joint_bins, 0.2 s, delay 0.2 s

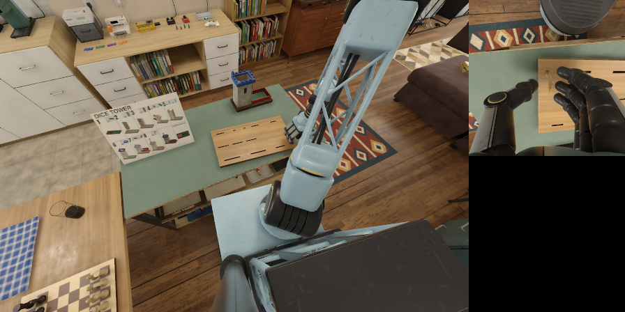R joints 33 33 -8 125 20 29 -148, 457 -300 66, -1 13 -99, -2 99 13, 32, tips 0 -29 176, 30 27 178, 0 26 178, -30 26 178. Torso joints 509. Camera -4 187 844, 48 -12 -87, -25 -97 0

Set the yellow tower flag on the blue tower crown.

128 128 128 128 128 128 128 0 128 132 127 128 130 128 128 124 125 128 130 128 128
